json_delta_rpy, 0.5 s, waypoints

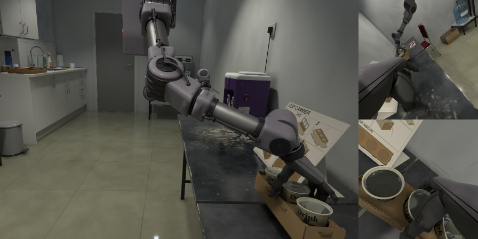R 427 -574 839, -12 0 -99, 99 -4 -12, 95, tips 21 -14 122, 25 97 124, 5 96 124, -15 95 119, -44 121 87. L 301 82 923, 0 -14 -99, 3 99 -14, 71, tips 15 12 123, 26 -105 125, 5 -44 74, -11 -40 66, -27 -37 59. Base. Camera 29 -1109 1192, 12 96 -25, 99 -11 5

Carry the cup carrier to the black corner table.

{"right": {"position": {"x": 0.0, "y": 0.7, "z": 1.5}, "rotation": {"roll": 0.0, "pitch": 0.1, "yaw": 0.0}, "grip": 0.83, "thumb": {"thumb_x": -1.1, "thumb_y": 12.2, "thumb_z": 3.2}, "index": {"index_x": -0.4, "index_y": -3.7, "index_z": 0.7}, "middle": {"middle_x": 0.0, "middle_y": -7.0, "middle_z": -0.1}, "ring": {"ring_x": 0.5, "ring_y": -7.2, "ring_z": 0.0}, "little": {"little_x": -0.3, "little_y": 0.8, "little_z": -0.9}}, "left": {"position": {"x": -0.2, "y": 0.5, "z": 0.2}, "thumb": {"thumb_x": 0.4, "thumb_y": -0.3, "thumb_z": -0.1}, "index": {"index_x": 0.3, "index_y": 0.5, "index_z": 0.0}, "middle": {"middle_x": 0.0, "middle_y": -0.5, "middle_z": -0.5}, "ring": {"ring_x": -0.3, "ring_y": -0.2, "ring_z": -0.2}, "little": {"little_x": -0.2, "little_y": 0.2, "little_z": -0.2}}, "base": {"forward": 10.9, "left": -65.2, "turn_left": 0.0}}
